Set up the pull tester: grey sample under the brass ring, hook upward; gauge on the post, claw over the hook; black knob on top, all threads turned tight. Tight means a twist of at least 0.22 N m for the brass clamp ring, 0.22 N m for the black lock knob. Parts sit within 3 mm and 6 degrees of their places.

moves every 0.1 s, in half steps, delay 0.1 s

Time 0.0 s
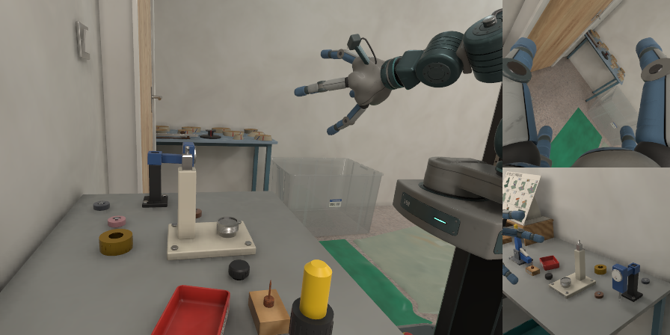C514 R541498442447525581584497555161t500407658i593500658m500593658r407500658e626448393

hold
B504500500
B515500502
B529500503
B542500505
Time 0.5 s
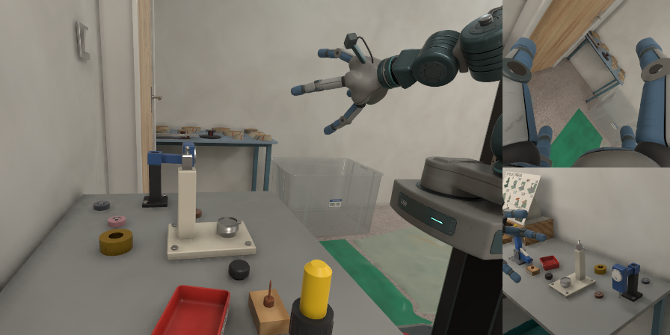C514 R538498441447525581583498555161t500407658i593500658m500593658r407500658e624448392

B551500506
B556500507
B557501507
B554501507
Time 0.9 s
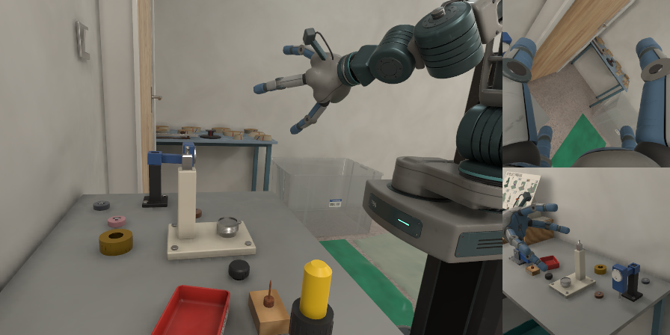C514 R515498434446525580583497556161t500407658i593500658m500593658r407500658e603448387

B547500504
B536500502
B522500502
hold
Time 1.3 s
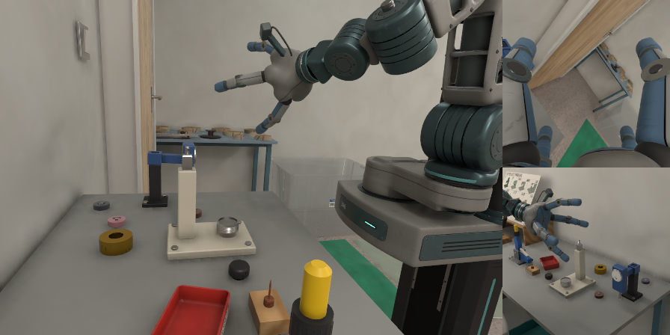C514 R496499428445525580582497557161t500407658i593500658m500593658r407500658e584448382

hold
hold
hold
hold
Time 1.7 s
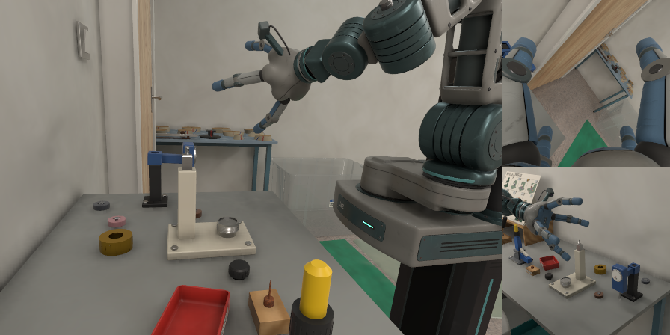C514 R496498428445525580582497558161t500407658i593500658m500593658r407500658e582448382

hold
R487502499500492494500t500507500i493500500m500493500r507500500
R472506499500484485500t500512500i488500500m500488500r512500500
R461508501500478478500t500511500i489500500m500489500r511500500
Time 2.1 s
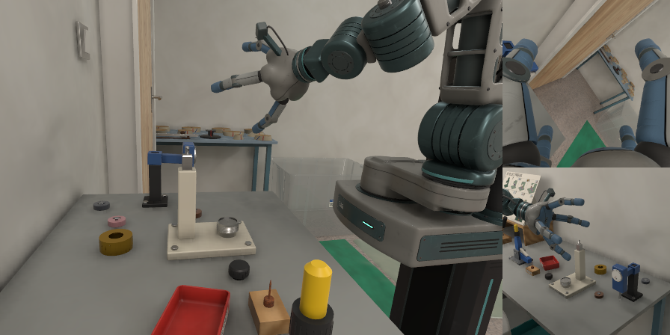C514 R493499428442527577578493562154t500414658i587500658m500587658r413500658e583448383

R454508500499474476500t500511499i490500499m500489499r510500499
R451508499500470474500t500511500i489500500m500489500r511500500
R451508499500470474500t500511500i489500500m500489500r511500500
R450508496498470473500t500512500i489500500m500488500r511500500
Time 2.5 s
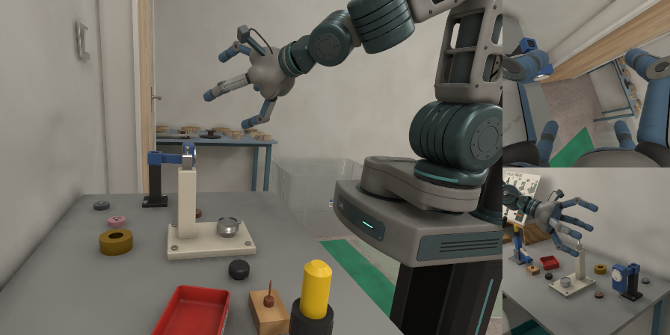C514 R482501427434539564562479576127t500428658i574500658m500573658r426500658e585447385

R450508496498470473500t500511500i489500500m500489500r511500500
R449508498500470474500t500512500i489500500m500489500r511500500
R449508498500470474500t500512500i489500500m500489500r511500500
R449508498498470473500t500512500i489500500m500489500r511500500
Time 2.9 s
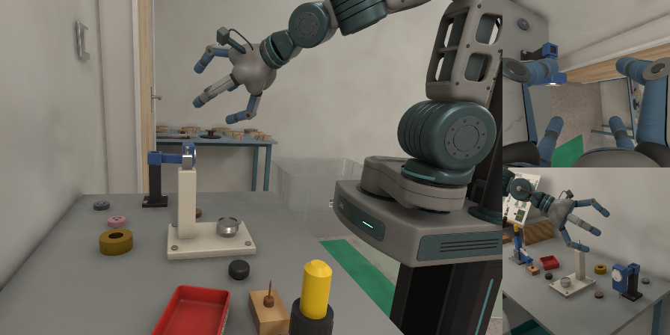C514 R473503426431550552542470585102t500441658i563500658m500562658r437500658e584447385

R450510501498470473500t500512500i488500500m500488500r512500500
R450512501498470473500t500512500i488500500m500488500r512500500
R448514500500470474500t500512500i488500500m500488500r512500500
R449518498500470474500t500506500i487500500m500487500r513500500
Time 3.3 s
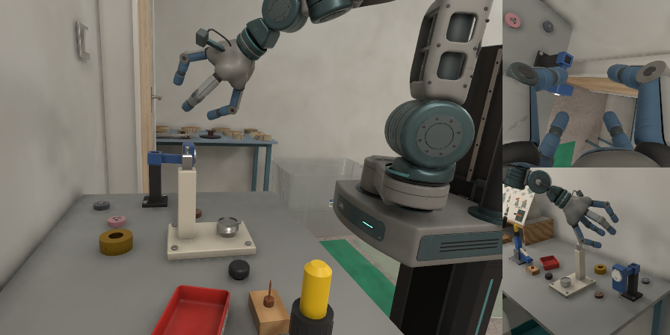C514 R462506425433564537516464592073t500456658i549500658m500548658r451500658e575447385

R449520498500472474500t500505500i493500500m500494500r507500500
R448524500498472473500i494500500m500494500r506500500
R446526499498472473500t500504499i495500499m500495499r505500499
R446530499500470474500t500509497i487500496m500487496r513500496
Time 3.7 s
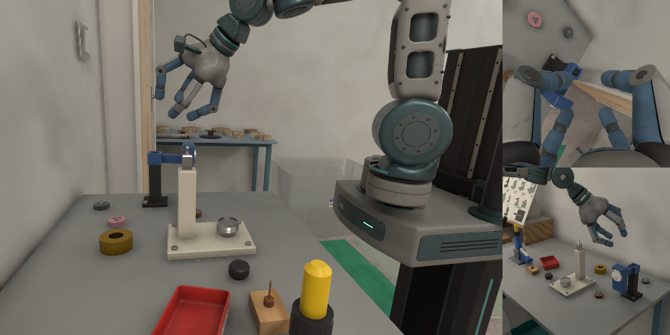C514 R450512425442579522486463592056t500463658i538500658m500538658r462500658e555448391

R449534498500470474500t500501500i498500500m500499500r502500500
R449536498500472474500t500498501
R446538499498472473500
R446540499498470473500
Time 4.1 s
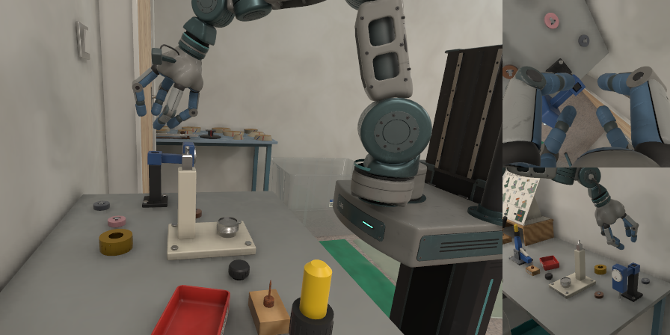C514 R440519424454588513463467587051t500465657i535500657m500535657r465500657e542450396

R446540499499472476500t500499500
R447540497499472476500
R447540497500472474500
R446542499500472474500e400554532
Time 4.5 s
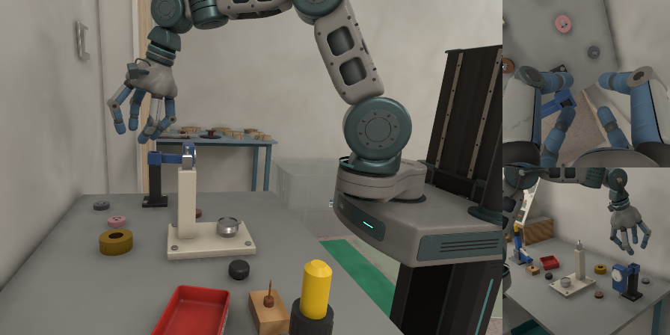C514 R429527423470595505440477577054t500464657i536500658m500536658r464500658e521456403

R445542496500472474500
R445542496500470474500
R446544499499472476500
R454564500498476480500
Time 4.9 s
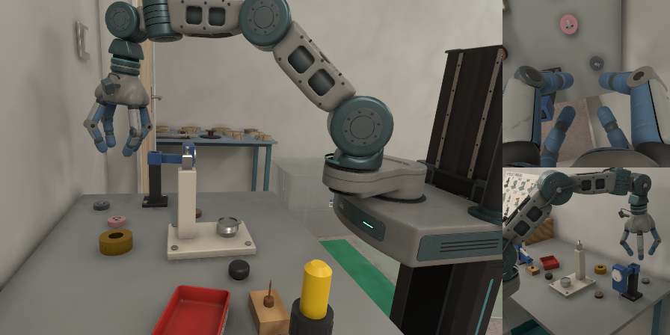C514 R418536422489599501422491561054t500464657i536500658m500537658r464500658e499468410

R462580497499480482500
R477580497499488491500
R490566498501496498500
R501534498
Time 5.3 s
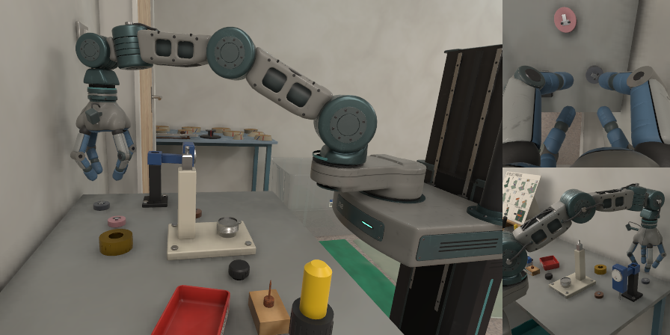C514 R412553422501600500414501552054t500464657i536500658m500537658r464500658e484483415

hold
R499500502
hold
R498504499
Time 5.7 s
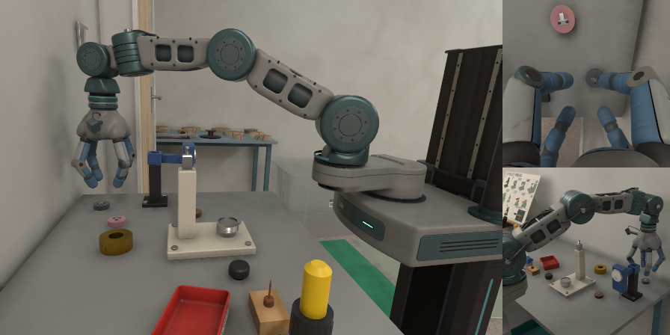C514 R412555422500600500414500552054t500464657i536500658m500537658r464500658e484484415

R494524498
R491544496
R491552496
R493546497
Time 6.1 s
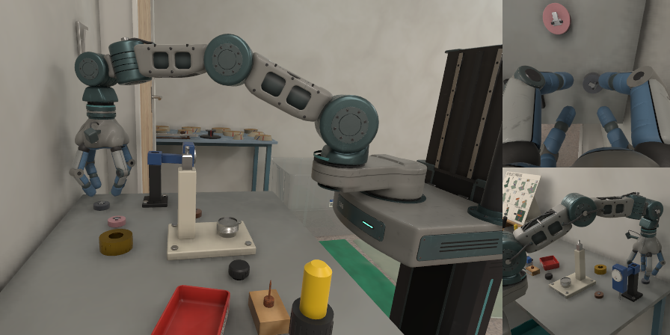C514 R411562421500600500414500552054t500464657i536500658m500537658r464500658e482487415

R496538498
R498532499
R502520501
hold
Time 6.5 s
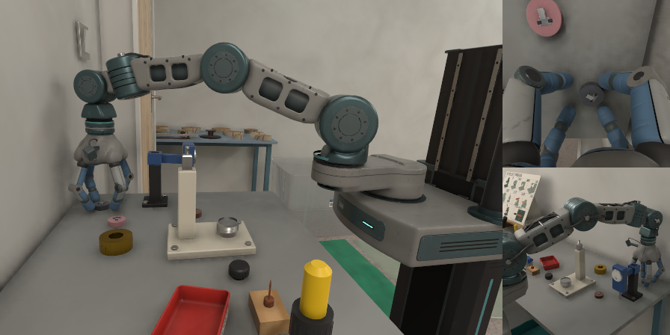C514 R410569421500600500414500552054t500464657i536500658m500537658r464500658e481491415

hold
hold
R500500500t500506500i494500500m500494500r506500500
R500502500t500512500i488500500m500487500r512500500
Rt500512500i487500500m500487500r512500500
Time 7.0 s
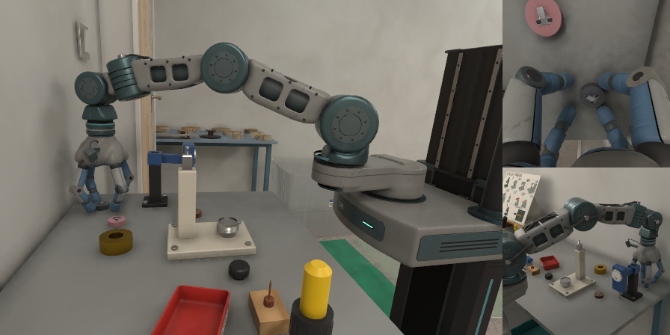C514 R410570421500600500414500552048t500467657i533500658m500534658r467500658e481491415

R500502500t500502499i495500498m500496498r504500498
Rt500505497i491500496m500491496r509500496
Rt500509496i486500494m500486494r514500494
Rt500510497i484500494m500485494r516500494
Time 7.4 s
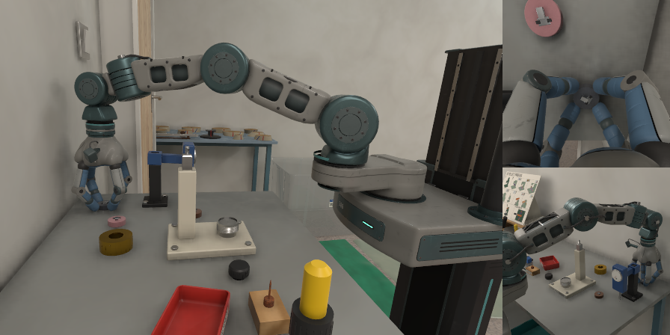C514 R410570421500600500414500552032t500475656i525500657m500525656r475500656e481491415

hold
R500496500
R500472500
R500444500
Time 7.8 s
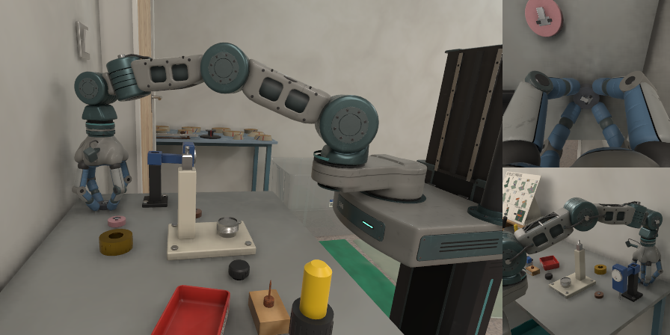C514 R410569421500600500414500552030t500476657i525500657m500525657r476500657e481491415

R505416498e512474497
R513402495
R527398487
R542404483
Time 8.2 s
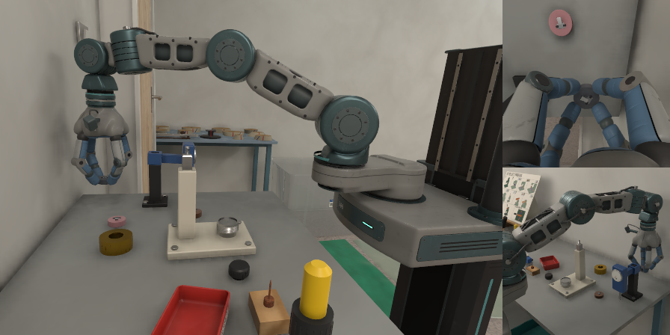C514 R412551420499600500414499552030t500476657i525500657m500525657r476500657e484485414

R556414476
R569424470
R579436466
R585444464
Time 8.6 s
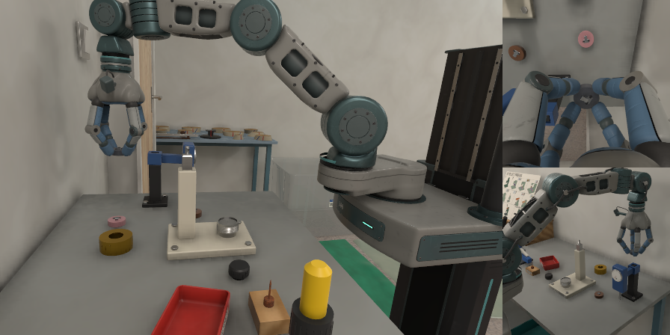C514 R427532414499600500414499552030t500476657i525500657m500525657r476500657e499467407

R589450464
R592456463
R594462462
R595468460
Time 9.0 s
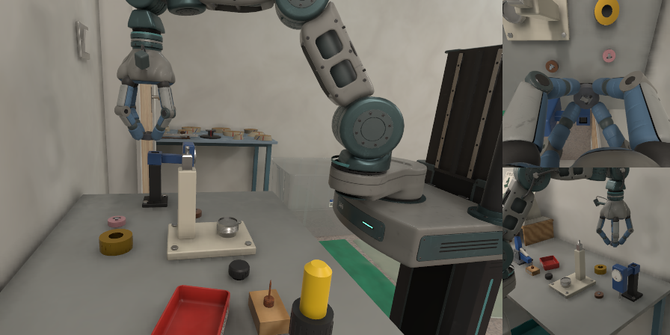C514 R444523407499600500414499552030t500476657i525500657m500525657r476500657e514458402

R596478458e591472460
R598486457
R600498458
R597512460
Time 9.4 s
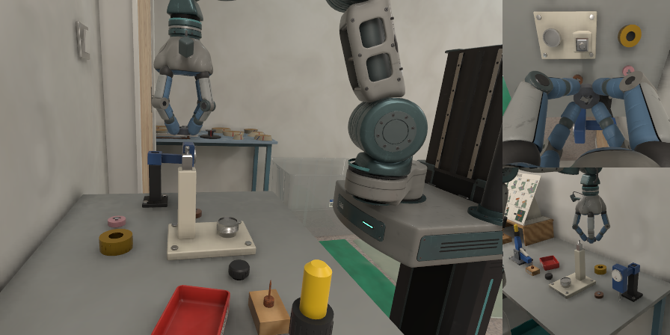C514 R465519398499600500414499552030t500476657i525500657m500525657r476500657e534451394

R589536464
R577558467
R556580476
R537594483
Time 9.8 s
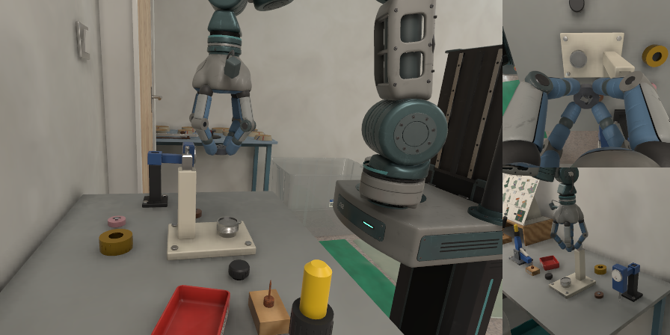C514 R482528391499600500414499552030t500476657i525500657m500525657r476500657e552448389

R522600490
R512598497
R504584500
R500562500
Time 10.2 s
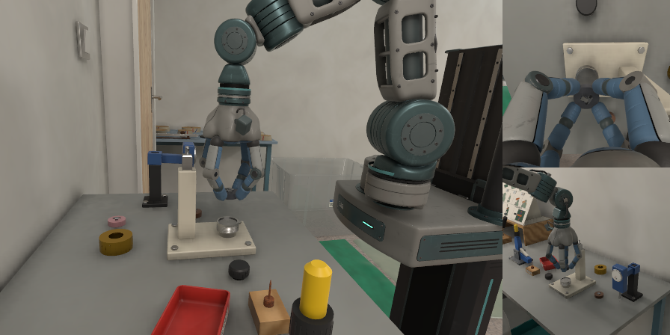C514 R487549389500600500414500552030t500476657i525500657m500525657r476500657e551449388

R501532498
R500510500
hold
hold
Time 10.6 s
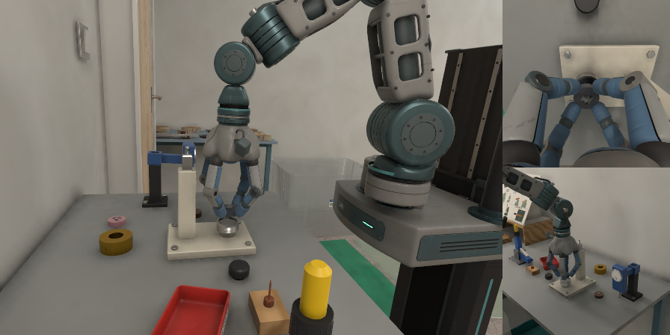C514 R487555389500600500414500552030t500476657i525500657m500525657r476500657e547450388

R498510499
R498522499
R498522499
R498514499
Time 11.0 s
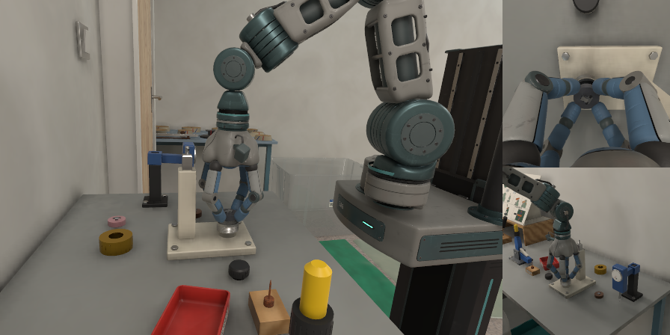C514 R486558389500600500414500552030t500476657i525500657m500525657r476500657e545450388

R500508500
R500506500i485501493r515501493
hold
hold
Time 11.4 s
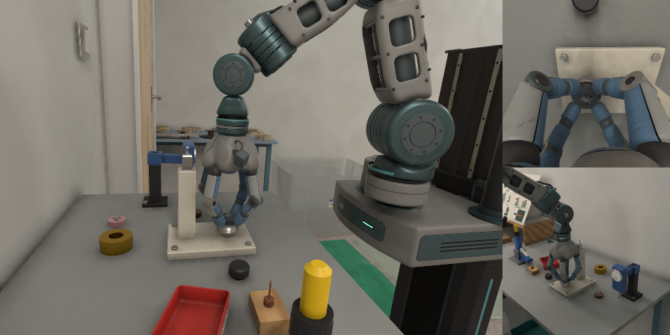C514 R486560389500600500414500552030t500476657i525500657m500525657r476500657e544451388

R499502502500496500500t500504498i492501497m500493497r508501497
R499502502500492500500t500499500i500500501m500499500r501500500
R500502500500490500500t500498500i502500500m500502500r498500500
R500500500500490500500t500496500i504500500m500504500r496500500
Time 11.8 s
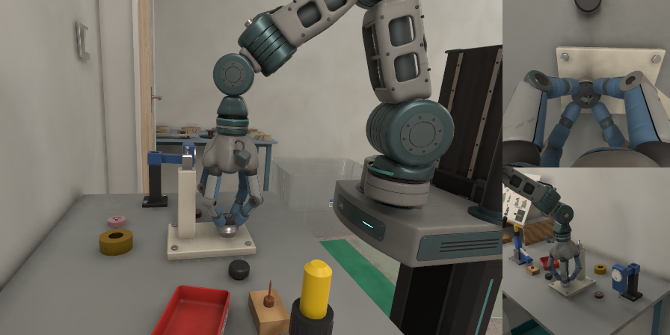C514 R486560389500600500413500548033t500474657i526500658m500526657r475500657e544451388

R500490500t500493500i507500500m500507500r493500500
R500476500i508500500r492500500
R499460502i505500500r495500500
R501454503i502500500
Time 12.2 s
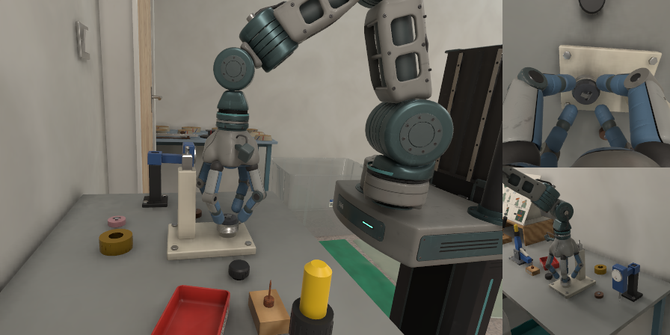C514 R486556389500600500411500545046t500467657i533500657m500532657r468500657e545450388

R500468500m500501500
hold
R500500500
hold
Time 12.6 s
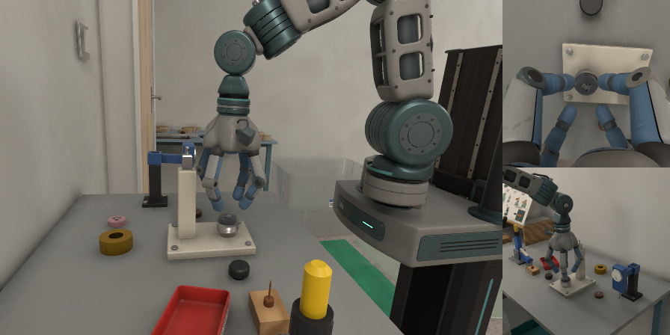C514 R486551389500600500411500545047t500467657i534500657m500533657r467500657e549449388

R500496500t500493500i506500500m500507500r493500500
R500472500t500487500i513500500m500513500r487500500
R500444500
R498420499499500502500
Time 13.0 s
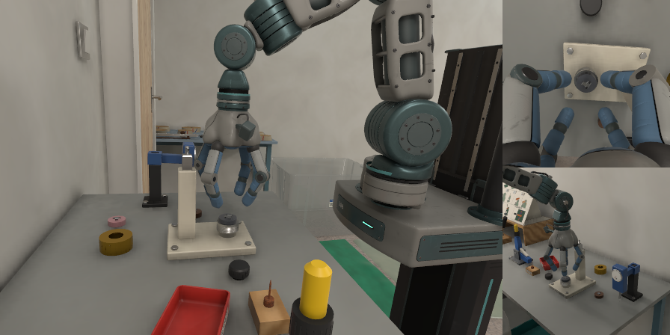C514 R486545389500600500411500546068t500456657i543500658m500543657r457500657e552448389

R492406499498500504500
R482400497497500507500
R470404494494500515500
R454424490491502522500
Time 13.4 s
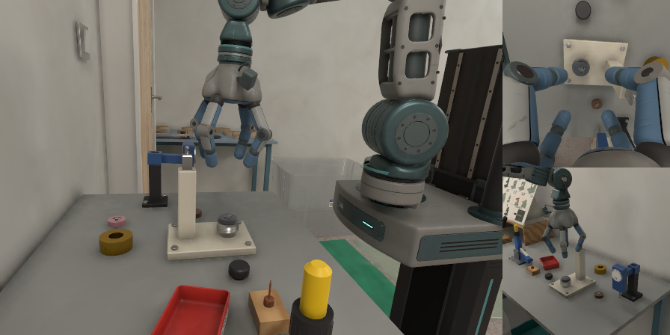C514 R484527388495600498411496546073t500454657i547500658m500546657r454500657e557447389

R441448486488502529500
R427476482487502531500
R417498480488504529500
R410520477493504517500
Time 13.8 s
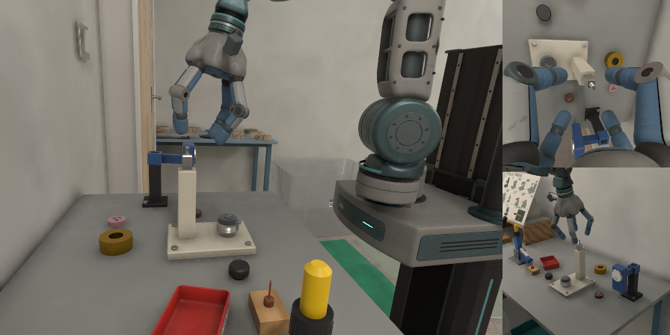C514 R470518385475596491414482548073t500454657i547500658m500546657r454500657e558447390

R408538476498504504500e412514498
R410552477503502488500
R416560478508502475500
R421566482511504470500
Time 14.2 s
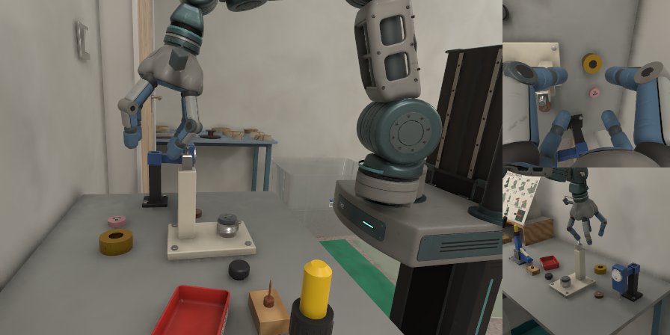C514 R451526380477597491415484550073t500454657i547500657m500546657r454500657e541450390

R430572481511504470500
R446580484508502475500
R461588490505500483500
R480578496503500493500
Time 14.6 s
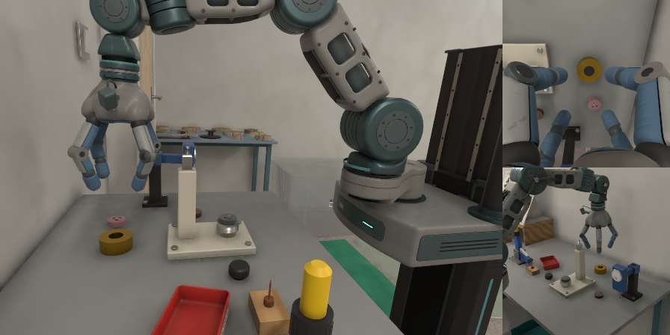C514 R438542376498600499414499551073t500454657i547500657m500546657r454500657e512463388

R494560498501500498500
R501532498
hold
hold
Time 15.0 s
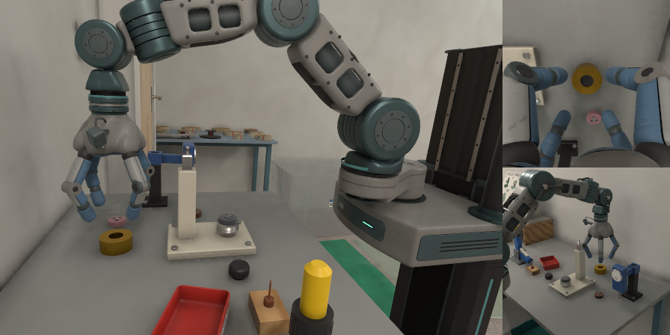C514 R437553376500600500414500551073t500454657i547500657m500546657r454500657e505469387

R502500501
R499506502
R500526500
R500548500
